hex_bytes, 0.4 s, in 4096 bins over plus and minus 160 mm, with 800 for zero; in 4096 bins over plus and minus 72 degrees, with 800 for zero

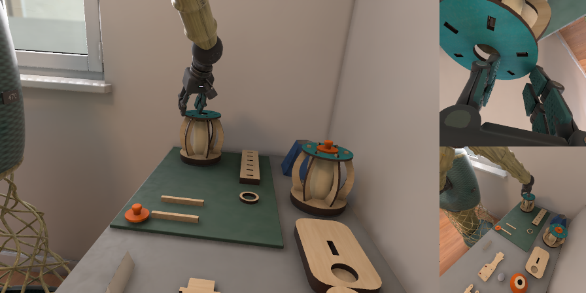R -86 187 938, -22 82 53, -91 2 -42, 45. Camera 389, 2 32 95, 100 -7 0

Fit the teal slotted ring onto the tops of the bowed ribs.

83880585E800800800ADF
